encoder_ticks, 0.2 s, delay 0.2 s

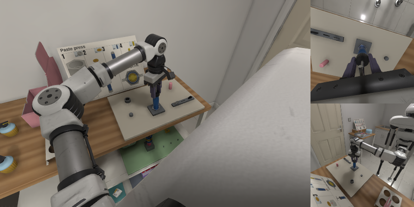R joints 5 98 81 87 82 98 75, 605 -423 988, 0 -1 -100, -20 98 -1, 35. Torso joints 613. Camera 230 -57 1410, 53 -51 -68, -69 -72 0
2102,3168,2975,3043,2980,3164,2901,35,613

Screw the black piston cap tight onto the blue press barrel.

2109,3143,2954,3038,3001,3188,3496,25,613
